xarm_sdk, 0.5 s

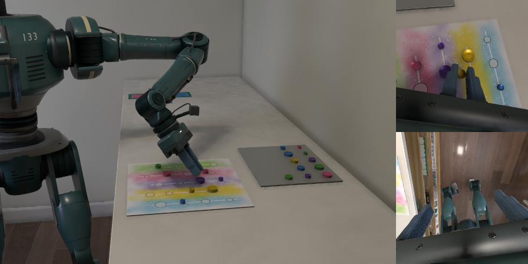R 347 -61 281, 0 0 -100, 0 -100 0, 110. L 412 400 52, 39 44 -81, 75 -66 0, 15. Base. Camera 1334 -53 510, -85 42 -33, 45 90 0
right.set_servo_cartesian([347.3, -60.6, 280.8, -180.0, 0.0, -0.1])
right.set_gripper_position(850)
left.set_servo_cartesian([411.7, 400.5, 52.0, 179.9, -35.7, 48.8])
left.set_gripper_position(118)
base.move(0.0, 0.0, 0.0)

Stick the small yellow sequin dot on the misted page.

right.set_servo_cartesian([347.3, -60.6, 281.0, -179.9, 0.0, -0.1])
left.set_servo_cartesian([402.6, 306.7, 42.2, 179.9, -35.7, 48.9])
left.set_gripper_position(77)
